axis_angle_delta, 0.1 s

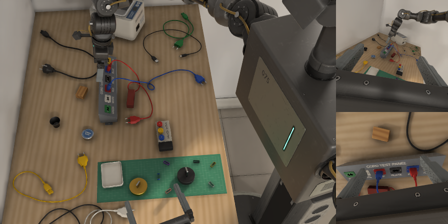R 467 -601 116, 23 1 -97, -14 -99 -4, 110. L 450 66 367, 4 -100 -7, -100 -4 2, 110. Camera 540 442 1263, -18 -55 -82, -95 31 0

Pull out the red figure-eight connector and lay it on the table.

right position: -2.7 -2.6 -0.3; rotation: -0.10 0.90 -0.42 7.2
left position: 0.0 0.0 0.0
